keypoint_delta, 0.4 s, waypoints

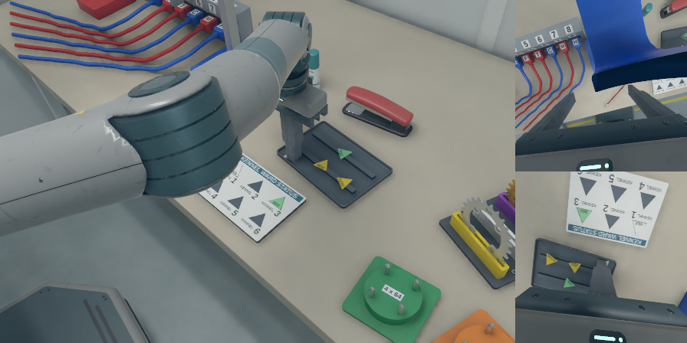R -3 652 621, 0 100 1, -73 0 69, 0. L -238 409 863, 0 100 0, 58 0 -81, 128. Camera 670, -8 74 66, 99 11 0

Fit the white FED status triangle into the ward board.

R506504494503500496497500502 L500500500
